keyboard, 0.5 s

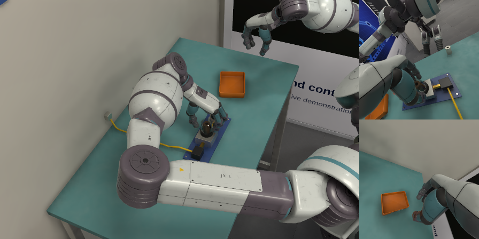R 235 949 1235, 0 100 0, -65 0 76, 41, tips 22 28 153, 30 88 155, 6 89 154. L 32 1048 944, 0 100 2, -97 0 24, 46, tips 22 -25 153, 30 -91 154, 5 -91 154. Camera 1133, -4 73 68, 100 5 0

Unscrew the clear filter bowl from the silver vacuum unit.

L> a2 w2 e56 x9 thumb 0 -6 1 index 0 4 0 middle 1 5 0
